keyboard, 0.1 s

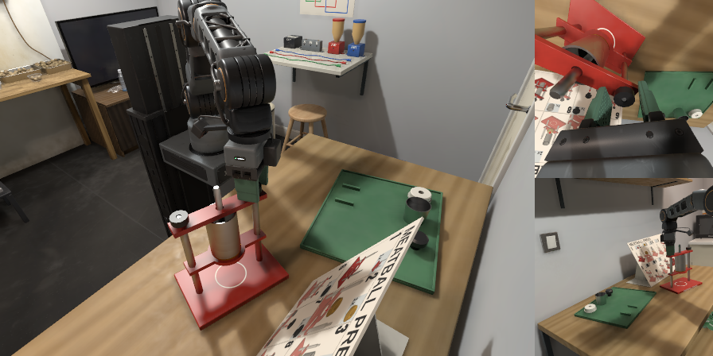R -38 329 438, -1 100 0, 28 0 96, 43. Base. Camera 545, -2 58 81, 100 4 0

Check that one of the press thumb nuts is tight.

> x40
